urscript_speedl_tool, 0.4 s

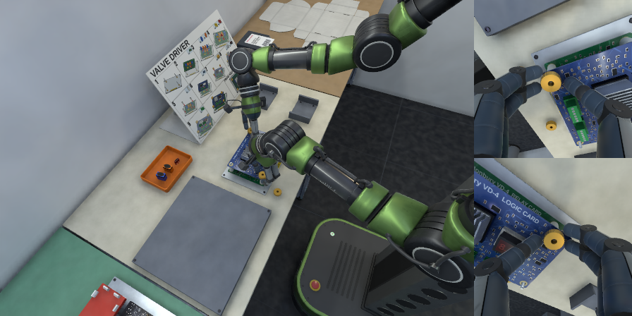R 15 717 633, 0 100 0, -24 0 97, 26, tips 0 -22 145, 12 21 147, -12 21 147. L 43 717 455, 0 100 0, -59 0 81, 26, tips 0 22 145, 12 -21 146, -12 -21 147. Base. Camera 766, -4 81 58, 100 5 0

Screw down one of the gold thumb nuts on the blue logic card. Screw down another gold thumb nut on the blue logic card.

speedl(in_tool([0.001, -0.001, 0.002, 0.00, 0.00, 0.04]), a=5) # right
rq_move(229) # right
set_thumb([0.000, 0.024, 0.000]) # right
set_index([0.000, -0.011, 0.000]) # right
set_middle([0.000, -0.014, -0.002]) # right
speedl(in_tool([-0.001, -0.004, 0.001, 0.00, 0.00, 0.04]), a=5) # left
rq_move(231) # left
set_thumb([0.000, -0.025, 0.000]) # left
set_index([0.000, 0.022, 0.000]) # left
set_middle([0.000, 0.013, 0.000]) # left
set_base([0.000, 0.000, 0.000])
